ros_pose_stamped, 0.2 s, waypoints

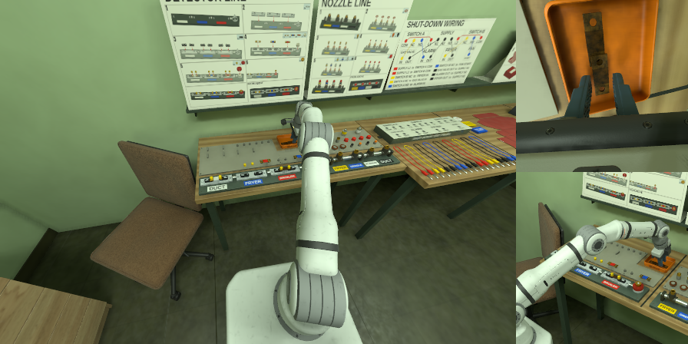R 825 -204 18, 26 1 -97, 96 3 26, 25. Camera 3 138 627, 69 -11 -72, -15 -99 0
pose: {position: {x: 0.8251, y: -0.2041, z: 0.0176}, orientation: {x: 0.689, y: 0.713, z: 0.094, w: 0.092}}
gripper: {position: 0.0247}

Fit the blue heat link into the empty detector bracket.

pose: {position: {x: 0.8145, y: -0.2035, z: 0.0374}, orientation: {x: 0.691, y: 0.716, z: 0.072, w: 0.071}}
gripper: {position: 0.0307}
